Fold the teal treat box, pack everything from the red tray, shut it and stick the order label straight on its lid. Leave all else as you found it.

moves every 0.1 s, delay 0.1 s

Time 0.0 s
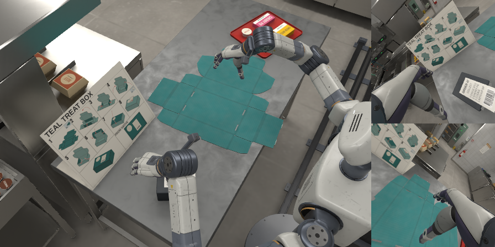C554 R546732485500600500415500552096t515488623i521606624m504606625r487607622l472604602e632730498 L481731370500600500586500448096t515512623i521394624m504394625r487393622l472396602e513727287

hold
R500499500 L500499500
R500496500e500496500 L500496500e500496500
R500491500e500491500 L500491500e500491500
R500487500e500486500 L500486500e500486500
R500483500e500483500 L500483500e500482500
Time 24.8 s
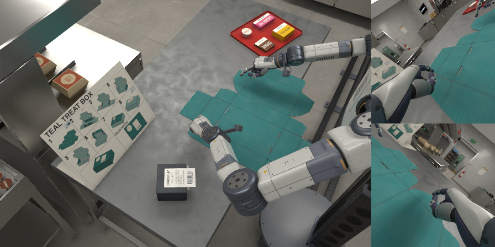C554 R586783523475597504407475528000t533578594i529610621m505540564r490537559l478537554e699719512 L522781443491597521539523411000t533422595i528391621m506460564r490463559l478463555e544699341

R533496453497500505500 L553501482501516499500
R533496454497500505500 L556501482501518499500
R533496454497500505500 L557501483501518500500
R533496454497500504500 L555501484501518500500
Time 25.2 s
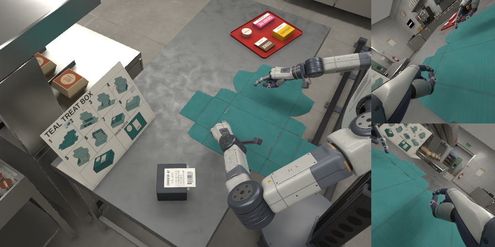C554 R601781504468595500409469529000t533578594i529610621m505540564r490537559l478537554e716721498 L545781436496597524516524404000t533422595i529390621m506460564r490463559l478463555e547698332

R532496454497500504500 L553501484501517499500
R533497453497499505500 L547503487501515499500
R533497454497499506500 L537507490501511500500
R535501458495500509500 L524513494500508500500
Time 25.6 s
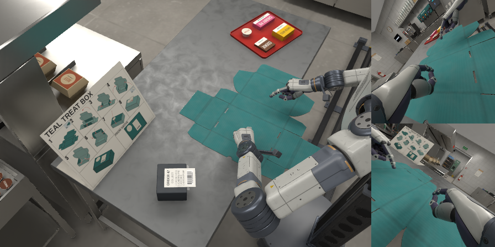C554 R615779484461592496412464530000t533578594i529610621m505540564r490537559l478537554e732719480 L566782430501597525494526403000t533422595i529390621m506460564r490463559l478463555e549698327

R540508462492500515500 L513520497
R543515468489499521500 L503522499
R543520476486498525500e509491476 L501519500
R542523482484499528500e498504487 L499515500
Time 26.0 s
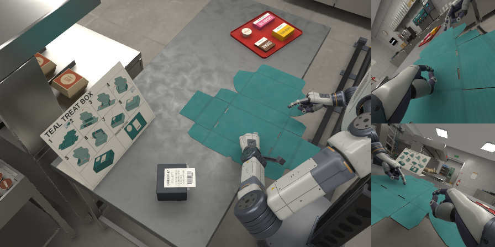C554 R631782469441579485422448535000t533578594i529610621m505540564r490537559l478537554e744711460 L571790429503597525489525404000t533422595i529390621m506460564r490463559l478463555e551703327

R540523483483499528500e488516494 L499513501
R537521484484499527500 L500514500
R528516488488499522500 L500513499i500504502
R517510493492499515500 Li500506502
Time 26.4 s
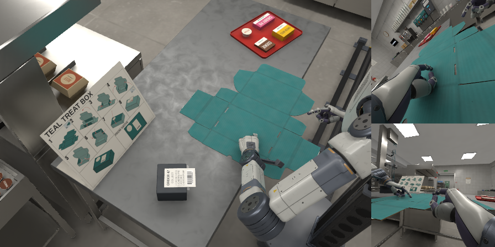C554 R647789461417546469445432548000t533578594i529610621m505540564r490537559l478537554e740715456 L571793429504596528489528405000t533422595i529383618m506460564r490463559l478463555e554706328

R506506497496499507500 Li500506503
R501503501 Li500510504
R499501502 Li500513505
R499500502499500500500 Li500514506
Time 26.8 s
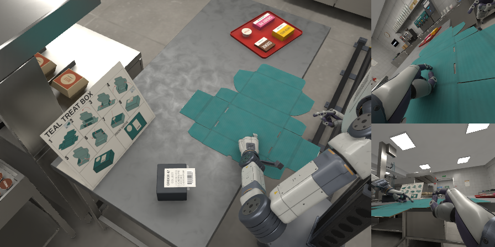C554 R650790459413536467451429551000t533578594i529610621m505540564r490537559l478537554e736720455 L571794429504596529489529405000t533422594i529382618m506460564r490463559l478463555e555707327

Li499515506
Li499516506
Li499516506
Li499517506
R499501501 Li499518506
Li499519507
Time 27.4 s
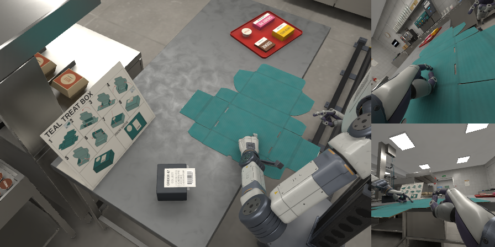C554 R650790460413536466451430552000t533578594i529610621m505540564r490537559l478537554e736720456 L571793429504596529489529405000t533422594i529384619m506460564r490463559l478463555e555707327

R499501501 Li499519507
Li498520507
hold
R499500501 Li498520506
R498504501 Li499521506
R497512501
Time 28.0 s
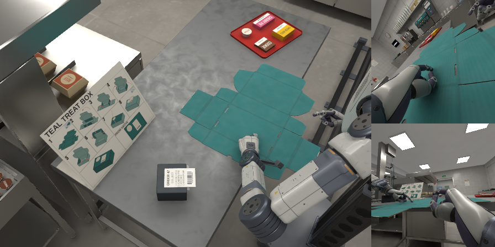C554 R650791460413536466451430552000t533578594i529610621m505540564r490537559l478537554e735721456 L571793430504595529489530405000t533422594i529386620m506460564r490463559l478463555e555707327

R496522501 Li499522506
R494533502 Li498523506
R491536503 L499510497495500501500i498523506
R488531504 Li498524506
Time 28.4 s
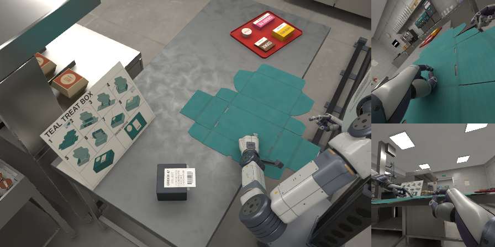C554 R648801460413535467452429552000t533578594i529610621m505540564r490537559l478537554e728727456 L572793430504595530490530405000t533422594i529387620m506460564r490463559l478463555e555707327

R481521505 L499511497
R473510506 Li498524506
R466503508 Li498524506
R462499509 Li498525506
